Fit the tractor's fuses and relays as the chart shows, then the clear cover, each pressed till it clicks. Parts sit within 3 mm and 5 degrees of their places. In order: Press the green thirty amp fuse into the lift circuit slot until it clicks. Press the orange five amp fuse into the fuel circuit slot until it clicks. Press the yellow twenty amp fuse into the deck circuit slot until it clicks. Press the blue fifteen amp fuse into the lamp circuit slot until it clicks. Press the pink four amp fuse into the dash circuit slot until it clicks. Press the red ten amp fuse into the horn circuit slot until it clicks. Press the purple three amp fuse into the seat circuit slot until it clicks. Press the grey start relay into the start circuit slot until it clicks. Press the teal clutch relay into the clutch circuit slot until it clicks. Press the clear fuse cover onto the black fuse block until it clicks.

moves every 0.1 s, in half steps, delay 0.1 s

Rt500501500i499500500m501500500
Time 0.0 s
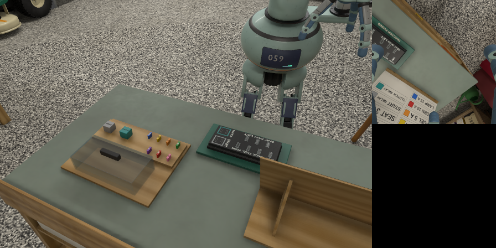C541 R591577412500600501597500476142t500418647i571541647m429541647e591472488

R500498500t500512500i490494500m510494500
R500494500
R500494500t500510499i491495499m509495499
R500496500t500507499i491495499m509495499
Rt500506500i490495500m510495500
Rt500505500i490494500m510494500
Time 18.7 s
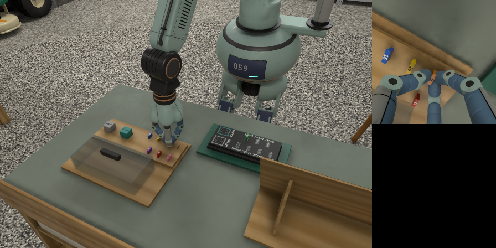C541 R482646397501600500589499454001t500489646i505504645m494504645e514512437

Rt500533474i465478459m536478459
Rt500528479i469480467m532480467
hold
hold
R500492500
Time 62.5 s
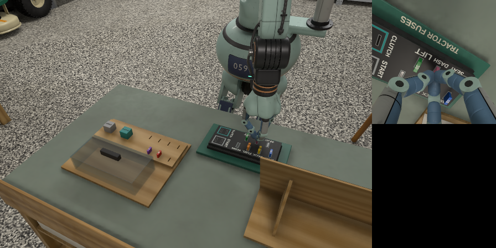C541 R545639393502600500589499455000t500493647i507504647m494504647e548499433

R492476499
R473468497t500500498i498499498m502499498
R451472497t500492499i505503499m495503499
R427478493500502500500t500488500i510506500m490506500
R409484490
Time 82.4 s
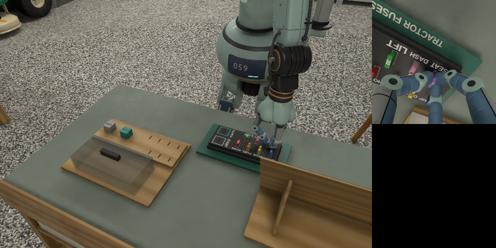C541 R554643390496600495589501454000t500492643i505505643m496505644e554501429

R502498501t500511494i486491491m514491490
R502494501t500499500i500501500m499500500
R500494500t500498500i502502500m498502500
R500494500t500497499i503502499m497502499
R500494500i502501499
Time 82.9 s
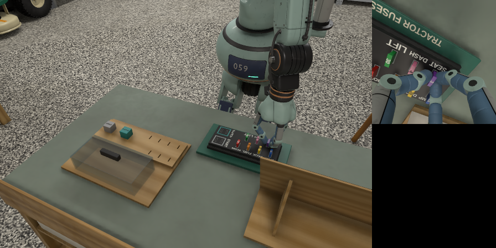C541 R554642390497600495589501454005t500488645i507507645m494507645e554501430

R500492500
R498490499
R493482501506498496500t500502500
R488478502512496492500t500500501i503500501m496501501
R491484501509498493500t500497502i505501502m494501502
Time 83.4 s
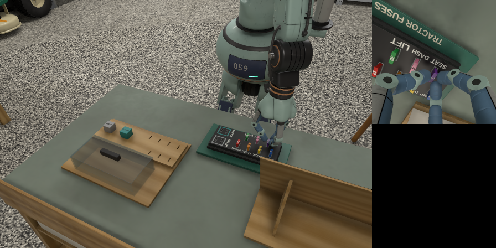C541 R553639390498600497589501455008t500487644i509508644m492508644e554499431

Rt500496502i505501502m494501502
Rt500496502i504501502
Rt500503501i499498501m502498501
hold
Rt500505500i497498500m503497500
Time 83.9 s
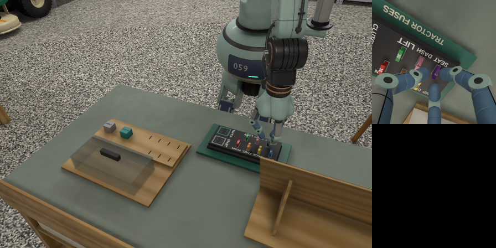C541 R552637390501600501590500456017t500484646i514509646m486509646e552498432

Rt500505500i496498500m504497500
Rt500505500i496498500m504497500
Rt500505500i496498500m504497500
Rt500505500i496498500m505497500
Ri496498500m505497500
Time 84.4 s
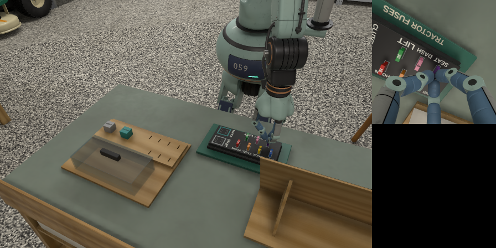C541 R552637390501600501590500455003t500492647i509505646m492505647e552498432

Ri496497500
R500502500t500504498i496497498m505497497
R500506500t500506497i494496496m507496495
R502512501m507496496
R501516503
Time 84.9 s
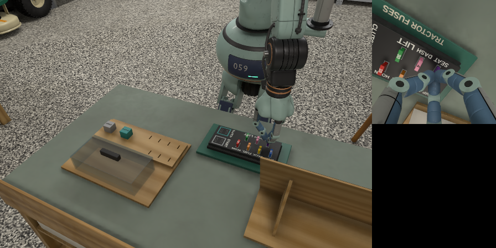C541 R552638390501600501590500455000t500493647i507504647m494504648e552499432

R500518504
R500520504
Rm505497497
Ri495498498
Rt500505497
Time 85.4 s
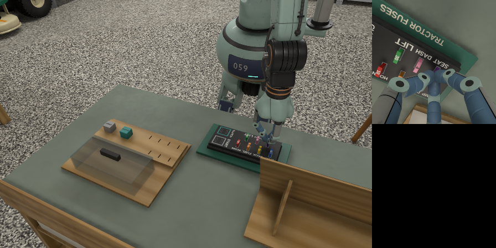C541 R552639390501600500590499455000t500493647i507504646m494504646e552499431

Rm505498498
hold
R500508500
R498498499
R498486499t500504498
R493474501i496498498m505498498
R475470507t500494500i504502500m496503500
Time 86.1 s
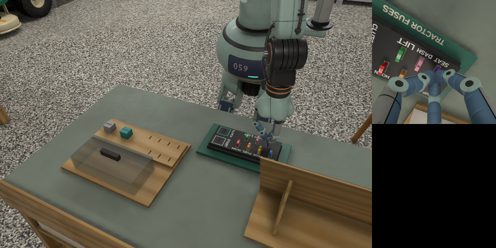C541 R552637390501600501590500456000t500493647i507505647m494505647e552499432

R452472510t500475501i519511501m480512501
R431478514t500469500i529517500m470518500
R417482517t500470499i526515500m473515500
R405490521t500484499m484509499
R396496521
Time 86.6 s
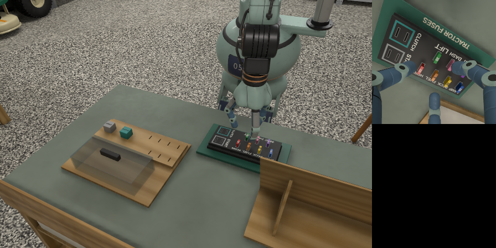C541 R536631393501600501590499455063t500460647i533520647m466521647e545494438

R390498523499502502500
R392500524m499500500
R392500524i500499500m500499500
R392500524t500501500
R394500525
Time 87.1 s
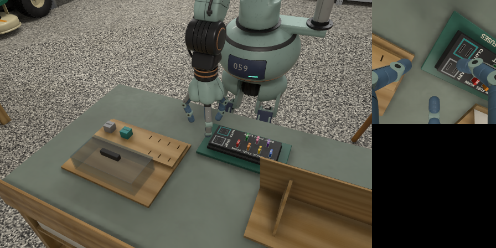C541 R506630399501600500589499455071t500456647i538522647m462522647e531495442

R394500525
R392500524501502503500
R392500524
R393500522
R392502524
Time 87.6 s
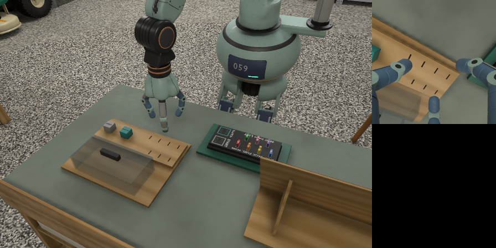C541 R477630406501600501589499454070t500457647i537521647m462522647e517500446

R394502525
R395504523
R400510521
R409516520499502502500
R426520517
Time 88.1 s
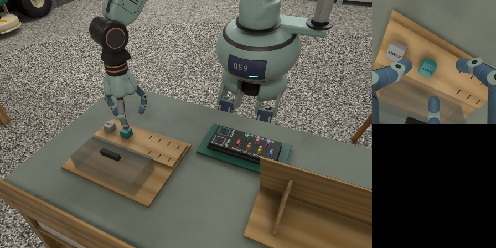C541 R449632411501600500589499454070t500457647i537521647m462522647e502510449

R445522512
R467522506
R483520504
R493512501
hold
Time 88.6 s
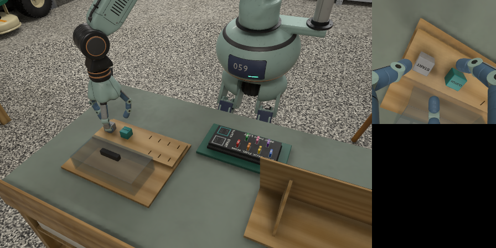C541 R438637414501600500588500453070t500457647i537521647m462522647e495520451

hold
hold
R500514500
R501528498499500502500
R501530498
R500522500
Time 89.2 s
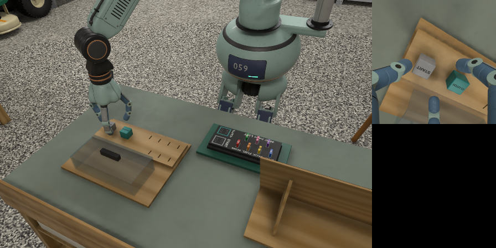C541 R438640413500600500588500453070t500457647i537521647m462522647e494522450

R500512500
R500508500
hold
hold
Rt500505500i495498500m505497500
